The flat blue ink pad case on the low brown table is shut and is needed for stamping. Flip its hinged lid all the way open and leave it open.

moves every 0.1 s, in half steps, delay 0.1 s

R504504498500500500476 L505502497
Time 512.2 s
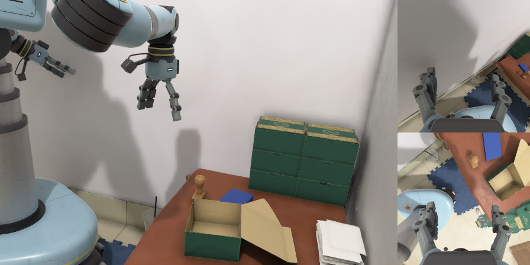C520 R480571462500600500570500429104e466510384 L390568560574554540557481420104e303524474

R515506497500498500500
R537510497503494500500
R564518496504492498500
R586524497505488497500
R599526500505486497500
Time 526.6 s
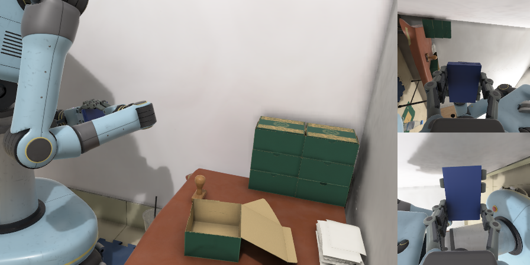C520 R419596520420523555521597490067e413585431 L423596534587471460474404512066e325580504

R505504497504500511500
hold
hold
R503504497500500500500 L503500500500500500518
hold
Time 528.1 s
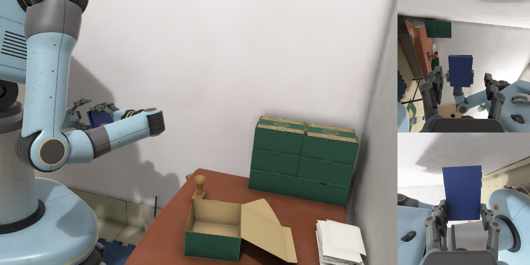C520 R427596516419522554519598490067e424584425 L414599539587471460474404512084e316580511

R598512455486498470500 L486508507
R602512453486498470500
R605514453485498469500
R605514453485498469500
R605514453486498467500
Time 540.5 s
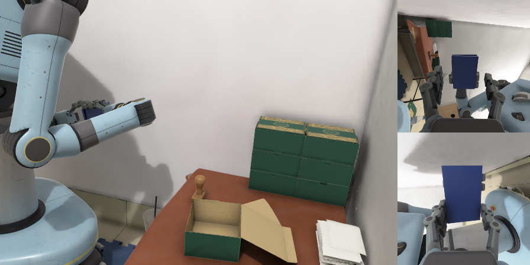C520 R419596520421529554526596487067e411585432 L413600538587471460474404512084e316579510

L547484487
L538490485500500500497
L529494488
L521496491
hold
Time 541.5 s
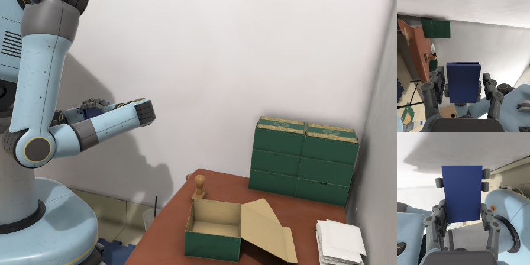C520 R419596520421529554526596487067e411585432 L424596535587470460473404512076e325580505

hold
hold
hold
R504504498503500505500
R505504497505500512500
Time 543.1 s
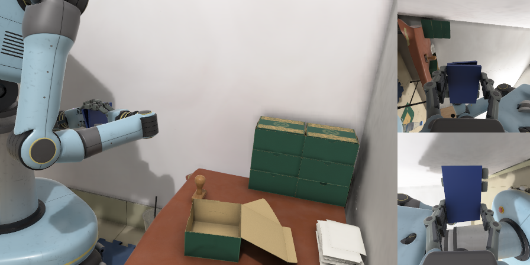C520 R420596519418514555512599493067e415585430 L424596535587470460473405512074e325580505

hold
hold
L495504503
L482508509
R511504496500500497500 L467514514
R526506488498500493500 L460518519
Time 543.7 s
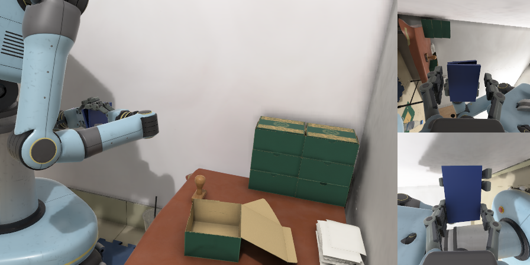C520 R420596519418514555512599493067e415585430 L422597535586470459473404512084e324580506

R548508477493500486500 L460516519
R567508470489498483500 L465514517
R583510463485498477500 L473512514
R594512456486498473500 L482510509
R601512452486498470500 L492506504
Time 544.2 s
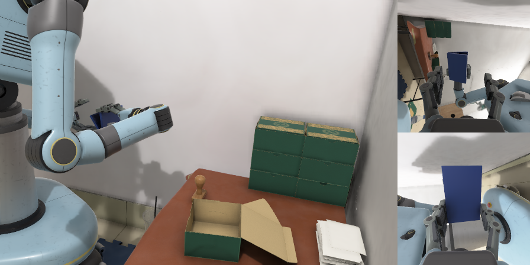C520 R433597513420529553525596486067e432583421 L412600540587471459473404512084e314580513

R605512453485498469500 L497504500
R605514453485498469500
R605514453486498467500
R605514453486498464500
R605514453486498464500
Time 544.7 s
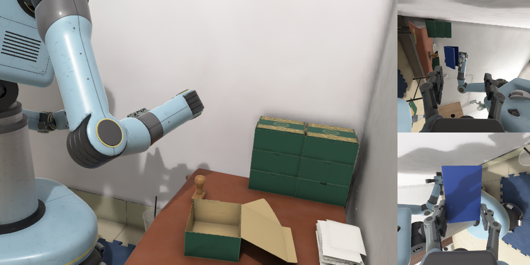C520 R460599501431556546551582475067e459570408 L410600541587470460473404512084e313579513

R607514451486496464500
R608512452487496466500
R610512454486496464500
R611514452486496464500
R611512452487496463500
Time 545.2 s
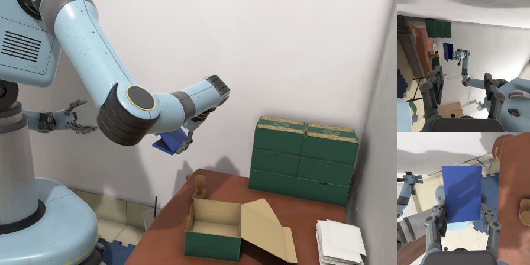C520 R487601489452580535574559468067e476553401 L411600541586470460473404512084e313579513

R611512452487494463500
R612512454488494461500
R614514455488494461500
R610520457487494463500
R606534458487494463500
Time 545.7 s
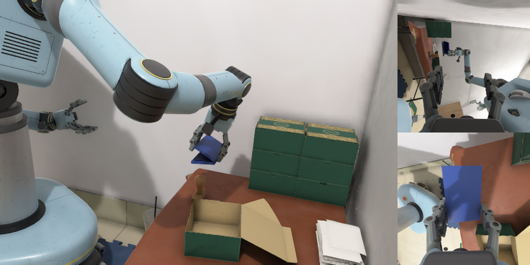C520 R515603476479595524591528468067e483542398 L411600541586470460473404512084e313579513

R585560467490496471500
R550590482494498482500
R521604494
R508600499
R506586500
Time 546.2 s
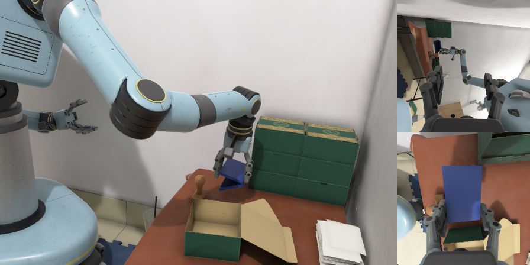C520 R531619469497599517595508470067e479554404 L411600541587471459473404512084e313579513

R503572500
R503552500
R503534500
R503522500
R503514500
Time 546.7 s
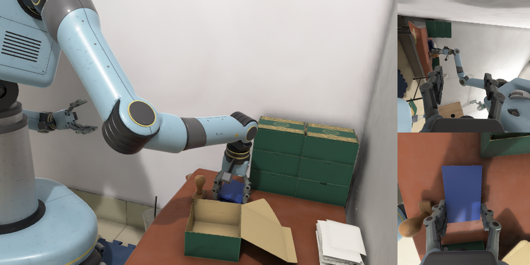C520 R531634469498599517595507470067e474564411 L411600541587470460473404512084e313579513

hold
hold
hold
R503508500500500500510
R503508500500500500509
hold
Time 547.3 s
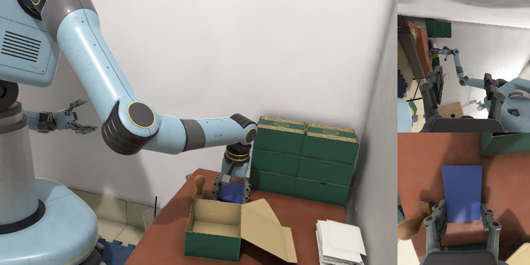C520 R531635469498599517595507470068e473564411 L411600541586470459473404512084e313579513

R504504501
R506502500499500502500
R506494500497498510500
R507488498495498519500
R506490500496500515500
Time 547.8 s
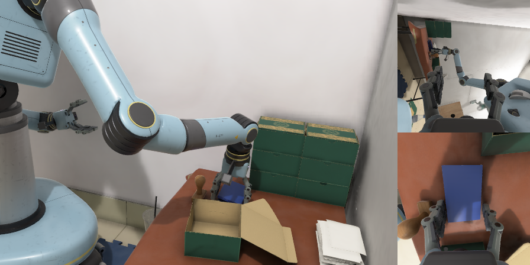C520 R531634468495599516595509471076e474564412 L411600541586470459473404512084e313579513

R506500500
hold
R504506501500500500474
hold
hold
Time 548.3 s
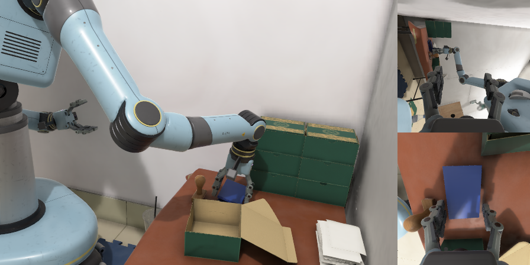C520 R531632468489598514594515471074e476564415 L411600541587470460473404512084e313579513

hold
hold
hold
R506504500500500503500
R507502498504500514500
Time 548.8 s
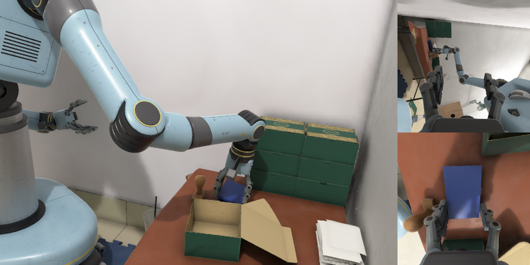C520 R531632469489598514594515471066e476565415 L411600541587470460473404512084e313579513

R510498498508500525500
R513498498508500531500
R513498498508500531500
R513498498508500531500
R515500497508502531500
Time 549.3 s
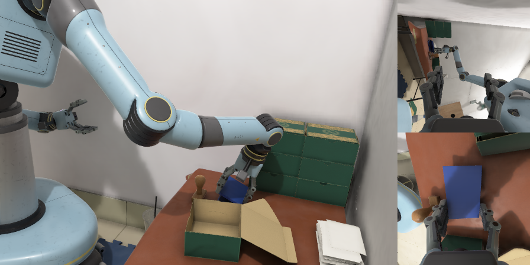C520 R532631468469593520589535472066e483564423 L411600541587470460473404512084e313579513

R520502498508502531500
R521502497507500526500
R517504499504500517500
hold
hold
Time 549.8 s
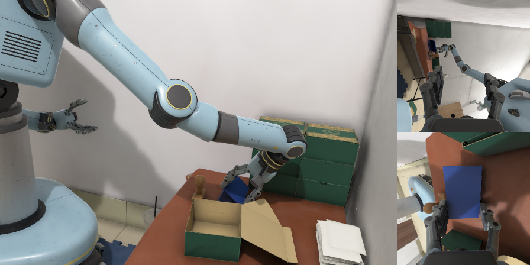C520 R534629468448581527578558476066e493559438 L411600541587470460473404512084e313579513

hold
hold
R511510499500502500510
R511510499500500500508
R511508499500500500500
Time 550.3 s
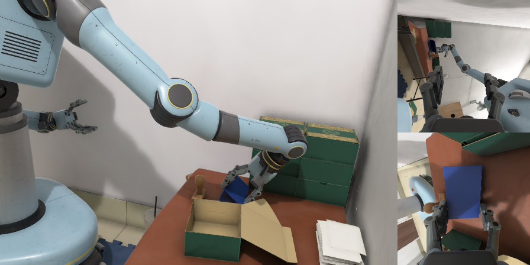C520 R534629468448581527578558475069e493559438 L411600541587470460473404512084e313579513

hold
R511508499498502499506
R512508502496500489500
R512506505494500479500
R508504506490500471500
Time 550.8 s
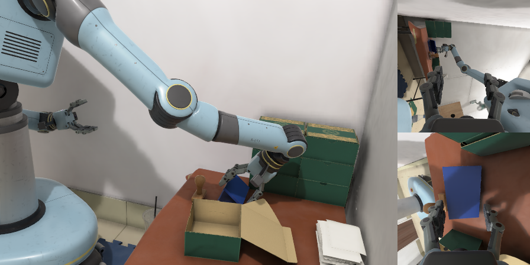C520 R534629468451583526580555475080e492560436 L411600541587470459473404512084e313579513

R505504507489500467500
R504504508490500465500
R506502508490500463500
R508500509490500463500
R508500509491500464500
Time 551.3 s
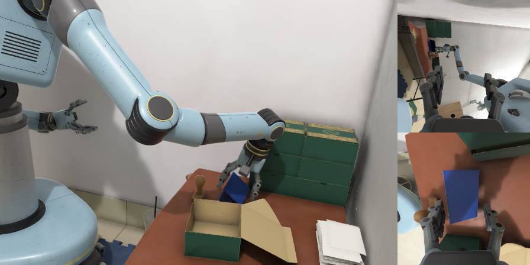C520 R534628469478596516592526471080e482563421 L411600541586470459473404512084e313579513

R509498508491500464500
R510498506490500463500
R512496507490500463500
R512496507488500464500
R512494507487500463500
